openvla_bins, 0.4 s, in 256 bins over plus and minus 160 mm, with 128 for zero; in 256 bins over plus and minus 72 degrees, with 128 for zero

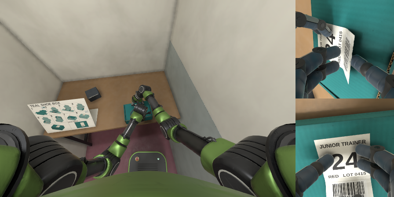R -90 68 953, 0 54 84, 98 -17 10, 30, tips 0 -24 145, 12 23 146, -12 24 147. L -73 121 903, -17 -11 98, 16 98 14, 13, tips 0 16 145, 12 -14 147, -12 -14 146. Base. Head 0 57. Camera 941, 0 -54 -84

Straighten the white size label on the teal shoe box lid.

128 128 128 128 128 128 67 128 127 128 128 128 128 128 128 128 131 142 118 124 129 129 21 128 127 128 128 128 128 128 128 128 128 128 128 128 128
